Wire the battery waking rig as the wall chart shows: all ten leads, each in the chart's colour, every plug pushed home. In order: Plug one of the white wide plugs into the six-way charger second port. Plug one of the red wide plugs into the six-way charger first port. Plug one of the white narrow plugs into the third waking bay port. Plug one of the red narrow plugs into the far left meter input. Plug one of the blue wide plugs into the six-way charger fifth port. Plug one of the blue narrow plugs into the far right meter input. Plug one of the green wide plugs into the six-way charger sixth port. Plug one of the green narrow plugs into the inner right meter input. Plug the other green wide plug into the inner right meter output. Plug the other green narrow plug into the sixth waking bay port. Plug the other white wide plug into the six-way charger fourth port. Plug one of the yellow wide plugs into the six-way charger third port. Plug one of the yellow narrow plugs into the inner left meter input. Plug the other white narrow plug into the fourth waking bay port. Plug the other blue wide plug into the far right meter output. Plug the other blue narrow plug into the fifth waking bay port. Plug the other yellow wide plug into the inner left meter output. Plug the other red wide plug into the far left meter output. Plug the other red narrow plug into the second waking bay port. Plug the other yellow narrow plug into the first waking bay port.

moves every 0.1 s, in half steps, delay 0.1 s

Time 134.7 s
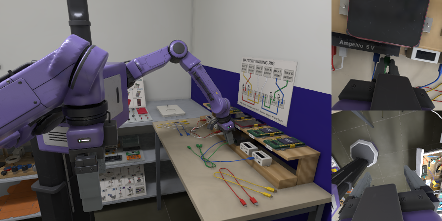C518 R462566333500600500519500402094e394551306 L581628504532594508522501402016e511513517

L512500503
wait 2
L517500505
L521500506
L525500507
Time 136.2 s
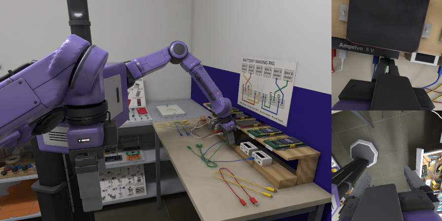C518 R463566333500600500519500402094e394551306 L582628504532594508522501402016e511514517

hold
hold
hold
L498500499498500499510
L498500499500500500504
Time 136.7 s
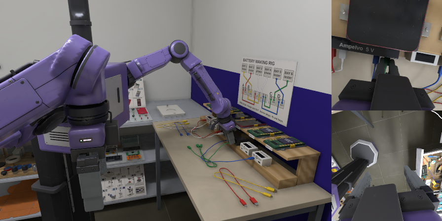C518 R463566333500600500519500402094e394551306 L582628504533594508522501402016e511513516

L498500499
hold
L490488499
L474468497
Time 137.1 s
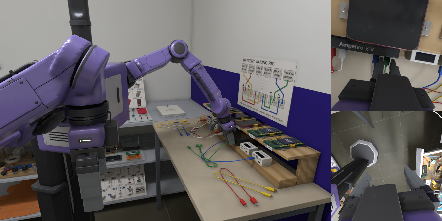C518 R463566333500600500519500402094e394551306 L582628504533594508522501402020e511513516

L449452497498488499500e471438494
L425446500501468498500e465416461
L411454509501446496505e469414423
L410466517503428497500e475424392
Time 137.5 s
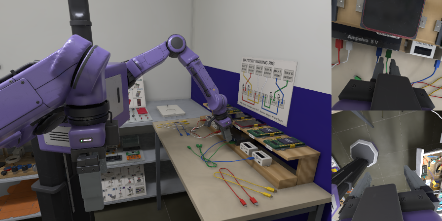C518 R463566333500600500519500402094e394551306 L575622504533594510528500404020e508504515

L415480523503418497500e481444385
L423488525505412497500e485466394
L427494526505412495500e489482412
L429498524505410497500
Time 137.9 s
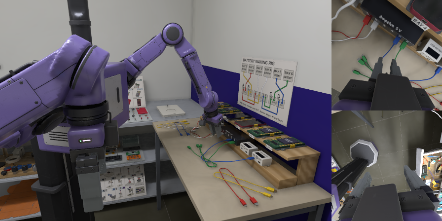C518 R463566333500600500519500402094e394551306 L562618506528593524564500423025e504494497

L429500524507412498500
L432500523507412498500
L430502522506412500500
L429502524506412500500e502504484
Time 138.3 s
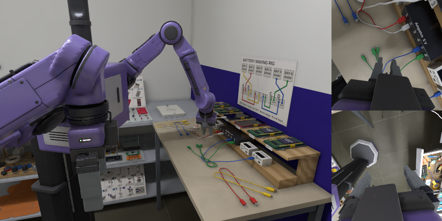C518 R463566333500600500519500402094e394551306 L550617510515592538593500463025e503493487

L427502526506416500500e504504495
L424502527506420502500e502502501
L427502526506430502500e501502504
L432502521504444501500
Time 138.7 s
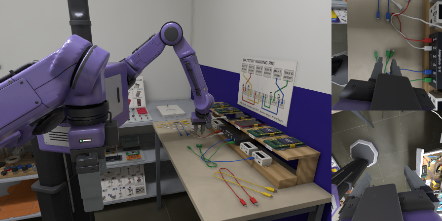C518 R463566333500600500519500402094e394551306 L538617514495590543599500511025e503493485

L448500515504462501500
L468500510502478501500
hold
hold
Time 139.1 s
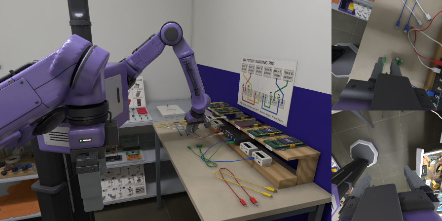C518 R463566333500600500519500402094e394551306 L529618517484589542593500536025e503493485

hold
L501532496499502502500
L502564494499506502500
L502596492500508500500e550578460
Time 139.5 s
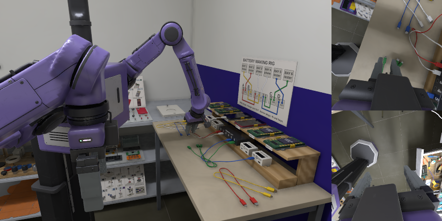C518 R463566333500600500519500402094e394551306 L529618517483589542593500538025e503493485

L502608492500508500500e549590455
L502598494e541584463
L499578496e530568479
L501546498e517540490
